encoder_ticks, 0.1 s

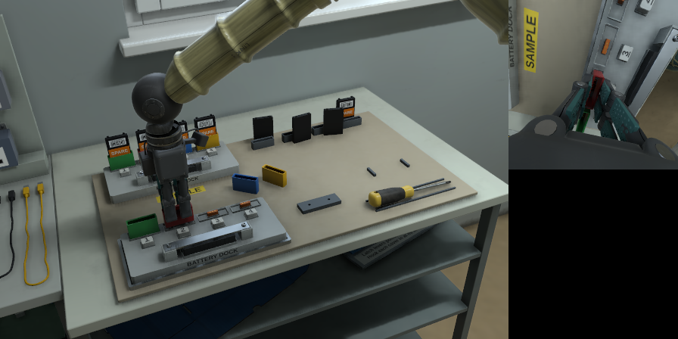R joints 125 -3 38 81 144 55 158, 802 125 78, 0 0 -100, -95 33 0, 15. Torso joints 500. Base. Camera 71 503 667, 66 -52 -54, -64 -76 -5
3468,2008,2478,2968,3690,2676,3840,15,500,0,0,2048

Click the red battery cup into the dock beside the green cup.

3460,2007,2475,2967,3687,2668,3843,0,500,0,0,2048
